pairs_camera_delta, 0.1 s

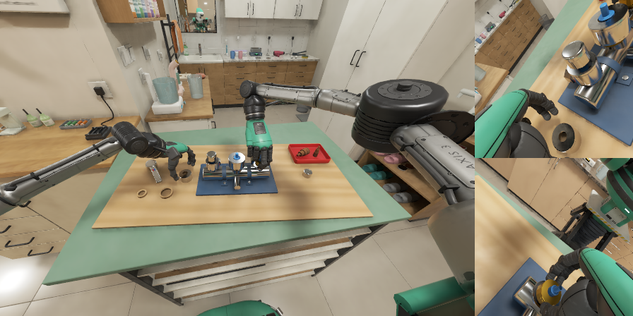R 80 7 539, -1 73 68, 20 67 -72, 29, tips 15 24 124, 24 68 125, 6 68 125, -10 40 64, -21 39 58. L -188 40 557, -1 74 67, -42 60 -68, 64, tips 15 -7 124, 24 -86 125, 6 -86 125, -10 -41 66, -22 -39 59. Base. Head -11 36. Camera 1333, 2 -75 -67

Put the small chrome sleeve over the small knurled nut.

R: position x=+0 y=-1 z=+0 rotation rx=-0.4 ry=+13.1 rz=+12.4 grip=-16 thumb thumb_x=+3 thumb_y=+24 thumb_z=-7 index index_x=-2 index_y=-13 index_z=-4 middle middle_x=-1 middle_y=-11 middle_z=-4 ring ring_x=+0 ring_y=+0 ring_z=-3 little little_x=+1 little_y=+1 little_z=-3 | L: position x=+0 y=+0 z=+0 grip=+1 thumb thumb_x=+0 thumb_y=-1 thumb_z=+0 index index_x=+0 index_y=+0 index_z=+0 middle middle_x=+0 middle_y=+0 middle_z=+0 ring ring_x=+0 ring_y=+0 ring_z=+0 little little_x=+0 little_y=+0 little_z=+0
